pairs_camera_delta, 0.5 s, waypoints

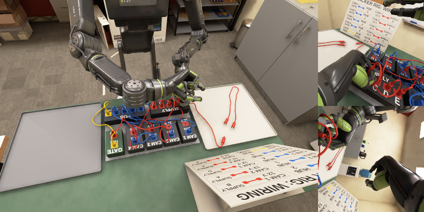R 138 -43 503, 90 41 15, 34 -87 35, 13, tips 15 27 124, 15 67 125, 6 43 74, -10 41 66, -22 39 59. L 86 -5 683, -49 87 10, -81 -49 33, 2, tips 18 -33 107, 18 -55 110, 6 -45 63, -10 -43 56, -22 -42 51. Base. Camera 625, 5 -56 -82

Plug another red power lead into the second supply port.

R: position x=+0 y=+0 z=+0 rotation rx=+0.0 ry=-0.1 rz=+0.0 grip=-1 thumb thumb_x=+0 thumb_y=+0 thumb_z=+0 index index_x=+0 index_y=+0 index_z=+0 middle middle_x=+0 middle_y=+0 middle_z=+0 ring ring_x=+0 ring_y=+0 ring_z=+0 little little_x=+0 little_y=+0 little_z=+0 | L: position x=-12 y=+6 z=-5 rotation rx=+0.0 ry=+0.5 rz=+0.9 grip=-2 thumb thumb_x=+0 thumb_y=-8 thumb_z=-5 index index_x=+3 index_y=+12 index_z=-8 middle middle_x=+0 middle_y=+1 middle_z=+1 ring ring_x=+0 ring_y=+0 ring_z=+0 little little_x=+0 little_y=+0 little_z=+0 | base forward=+0 left=+0 turn_left=+0.0
